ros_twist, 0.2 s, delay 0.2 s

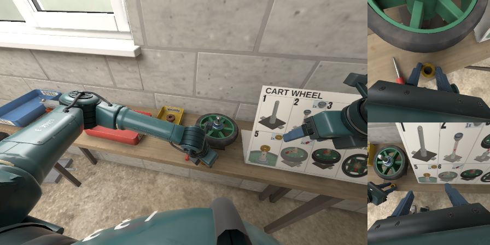R 424 -232 1023, 44 11 -89, 25 -97 1, 78. L 433 12 820, 36 -21 -91, -50 -87 0, 35. Base. Head 14 43. Camera 110 20 1305, 71 17 -68, 24 -97 0

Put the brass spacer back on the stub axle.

right_twist: {linear: {x: 0.000, y: 0.000, z: 0.000}, angular: {x: 0.00, y: 0.00, z: 0.00}}
right_gripper: {position: 0.078}
left_twist: {linear: {x: 0.000, y: 0.000, z: 0.083}, angular: {x: 0.00, y: 0.00, z: 0.00}}
left_gripper: {position: 0.000}
cmd_vel: {linear: {x: 0.000, y: 0.000}, angular: {z: 0.00}}
head: {pan: 0.00, tilt: 0.00}
